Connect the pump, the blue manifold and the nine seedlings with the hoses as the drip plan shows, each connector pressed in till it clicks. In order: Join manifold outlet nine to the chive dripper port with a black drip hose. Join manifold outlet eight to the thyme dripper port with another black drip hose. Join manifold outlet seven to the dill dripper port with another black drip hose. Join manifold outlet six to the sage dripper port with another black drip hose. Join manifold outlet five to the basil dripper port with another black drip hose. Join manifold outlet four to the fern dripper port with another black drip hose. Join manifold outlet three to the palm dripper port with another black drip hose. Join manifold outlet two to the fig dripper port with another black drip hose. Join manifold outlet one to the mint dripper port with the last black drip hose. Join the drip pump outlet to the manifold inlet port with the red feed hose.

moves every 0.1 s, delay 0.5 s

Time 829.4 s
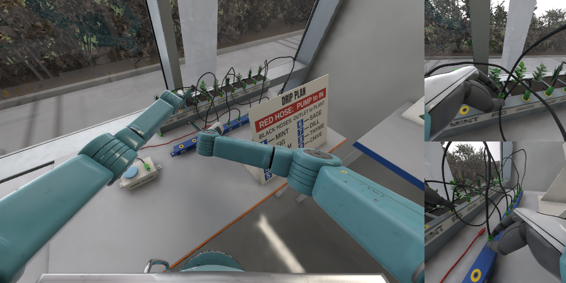C550 R495625369457572554579502561001t513535624i519557626m506545563e558580293 L478613407557570543559502419001t517465624i523443626m507455563e442573298 E500550

R500500501t501509497i501491497 L499500501t504479492i504520491m500501501
Rt501500500i501500500 Lt503492497i502507497m500501505
Rt500499500i500501500 L499500500t502503500i499495500m500500506
Rt500499500i500501500 Lt502506500i499493500m500501509
Rt500498500i500502500 Lt502506500i499493500m499500508
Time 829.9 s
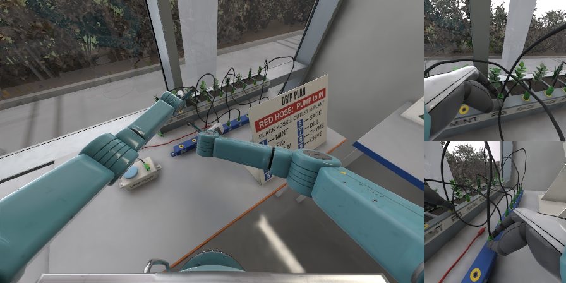C550 R495626369457572554579501561000t513535623i516557626m506545563e558580293 L478613407557570544559502419001t513465624i516443625m507455563e442573298 E500550

Rt500496500i499505500m500500501 Lt501505500m499501506
Rt501495500i499506499m500500502 Lt501502500i500499500m499500504
Rt502497500i499504499m500499507 Lt500500501m500500503
Rt502500501m500499505 Lt500499500
Rm500498505 Lm500500501
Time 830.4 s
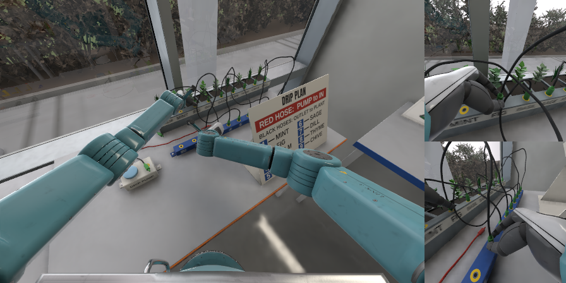C551 R495625369457572554579502561004t513533624i516559626m506545563e558580293 L478613407557570543559502419006t515469624i515438625m507456571e442573298 E500550

Rm500499504
Lm500500499
hold
Rm500501502
Lm500500498
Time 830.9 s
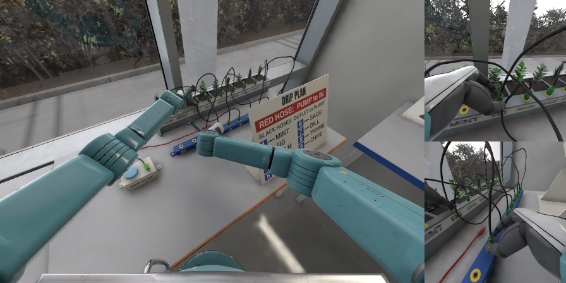C551 R495626369457572554579502561010t514529624i515565625m506543568e558580293 L478613407557570543559502419009t515471624i515436625m506457577e442573298 E500550

Rm500501502
Lm500500498
hold
R500501500 Lm500500499
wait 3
R500493500 L500492501
R501487500t501504499i500498500 L500486502t500498500i500502500e494494503
R501489500t501506499i500496500 L500488502t500496500i500504500
Li500504500
Rt500504500i500496500 Lt500497500i500505500
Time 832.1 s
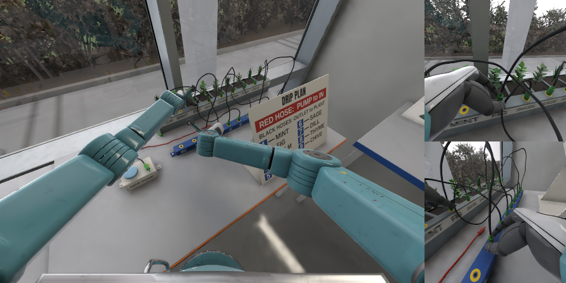C551 R495626369457572554579502561009t514530625i515565625m506543574e558580293 L478613407556570544559502420009t515471624i516436625m506456574e442573298 E500550

Ri501496500 Lt500497500i501504500m500500501
Rt500502500i501496500 Lt500497500
Rt500503499i500497499 Lt500497500i500502500
Rt502517494i503484494m500500498 Lt500497499i500505499m500500499
Rt503529486i505472486m500500497 Lt501486495i502515494m500500497
